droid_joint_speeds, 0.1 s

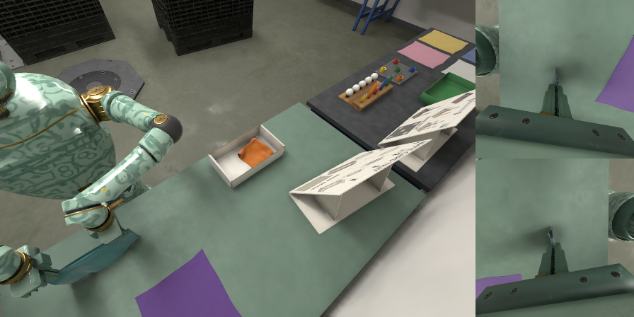R joints 90 30 -67 107 136 -140 37, 491 -123 112, -1 0 -100, -100 0 1, 3. L joints 113 26 -96 102 130 -105 20, 494 78 111, 0 0 -100, 100 1 0, 3. Torso joints 214. Base. Camera 873 252 818, -45 35 -82, 61 79 0

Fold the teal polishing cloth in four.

[0.19, -0.02, -0.08, -0.22, 0.06, 0.06, -0.19, 0.98, 0.07, -0.07, 0.03, -0.22, 0.13, -0.10, -0.10, 1.00, -0.005, 0.000, 0.000, 0.00]
